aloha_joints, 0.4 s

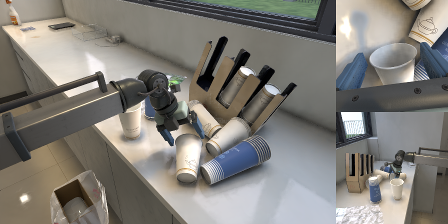R joints -40 94 153 199 -12 -71 135, 792 572 67, 42 11 -90, 91 -8 42, 94. Camera 800 2 536, -9 83 -55, 99 10 -2
[-0.700, 1.645, 0.153, 0.199, -0.202, -1.240, 2.353, 1.00]

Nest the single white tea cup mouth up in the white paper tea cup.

[-0.696, 1.618, 0.158, 0.204, -0.206, -1.211, 2.352, 1.00]
